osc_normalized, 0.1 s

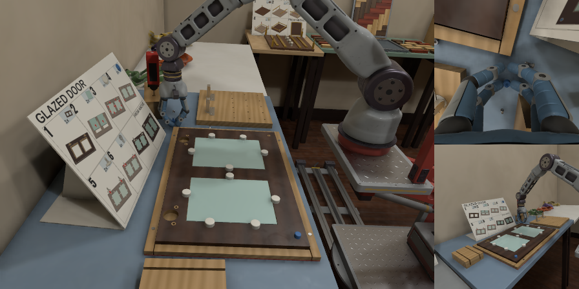R 921 -110 836, -2 6 -100, 97 26 0, 3, tips 18 -10 146, 18 9 146, -18 14 147, -18 -14 147. Base. Camera 800 875 1356, -3 -85 -53, -100 0 5

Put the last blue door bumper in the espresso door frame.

[0.000, 0.000, 0.000, 0.000, 0.000, 0.000, 0.92, 0.000, 0.000, 0.000, 0.000, 0.000, 0.000, 0.000, -0.012, -0.002, 0.000, 0.011, -0.002, 0.000, 0.000, 0.000]
